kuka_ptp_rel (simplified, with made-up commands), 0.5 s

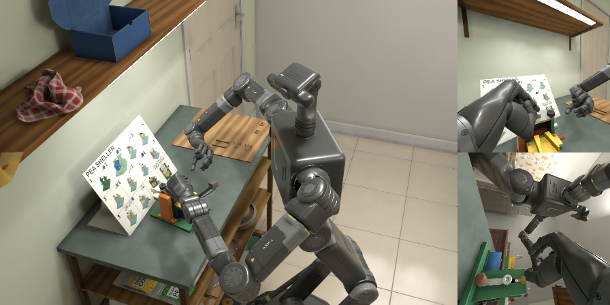R joints 59 80 -98 83 1 90 -9, 321 -326 139, 47 84 -28, -72 55 42, 34, tips 14 23 124, 23 71 125, 6 71 125, -10 40 66, -22 39 59. L joints 56 25 -75 106 -124 13 -140, 388 -158 216, -14 -81 -57, -63 52 -58, 0, tips 21 -44 80, 18 -47 124, 6 -44 74, -10 -40 66, -22 -39 59. Torso joints 367. Base. Camera 406 1268 1382, -11 -80 -59, -99 16 -3

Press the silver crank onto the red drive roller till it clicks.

R: PTP_REL {A1 -0.03, A2 -0.04, A3 -0.01, A4 -0.12, A5 0.02, A6 0.10, A7 -0.03}
R: GRIP(34.2)
L: PTP_REL {A1 -7.50, A2 3.83, A3 4.02, A4 8.18, A5 -6.37, A6 3.49, A7 1.87}
